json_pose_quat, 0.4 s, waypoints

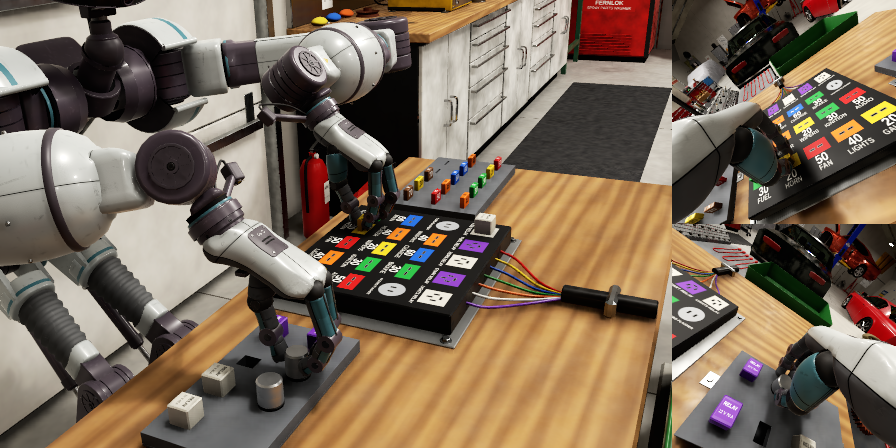R 833 -332 51, 3 1 -100, 99 11 3, 20, tips 21 38 153, 34 78 154, 8 79 154. L 700 45 59, 5 1 -100, -99 -11 -5, 2, tips 21 -47 152, 32 -69 155, 4 -69 154. Base. Camera 1290 -915 525, -51 76 -39, 84 54 -4
{"right": {"position": [0.833, -0.332, 0.051], "rotation": [0.008, 0.668, 0.744, 0.011], "gripper": 0.020, "thumb": [0.021, 0.038, 0.153], "index": [0.034, 0.078, 0.154], "middle": [0.008, 0.079, 0.154]}, "left": {"position": [0.700, 0.045, 0.059], "rotation": [0.019, -0.746, 0.665, -0.016], "gripper": 0.002, "thumb": [0.021, -0.047, 0.152], "index": [0.032, -0.069, 0.155], "middle": [0.004, -0.069, 0.154]}, "base": [0.000, 0.000, 0.000]}

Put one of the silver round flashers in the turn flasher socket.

{"right": {"position": [0.833, -0.331, 0.057], "gripper": 0.006, "thumb": [0.023, 0.053, 0.149], "index": [0.033, 0.071, 0.152], "middle": [0.009, 0.072, 0.152]}, "left": {"position": [0.700, 0.046, 0.059], "rotation": [0.019, -0.747, 0.664, -0.015], "gripper": 0.000, "thumb": [0.023, -0.066, 0.145], "index": [0.031, -0.059, 0.151], "middle": [0.008, -0.059, 0.150]}}
